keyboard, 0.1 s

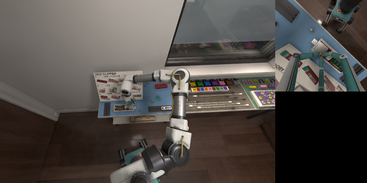R -81 954 404, 0 100 -1, -96 0 -26, 7, tips 0 -11 199, 7 6 199, -8 5 199. Base. Head -22 60. Camera 1011, 0 87 49, 100 0 0

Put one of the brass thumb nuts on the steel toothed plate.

> x7
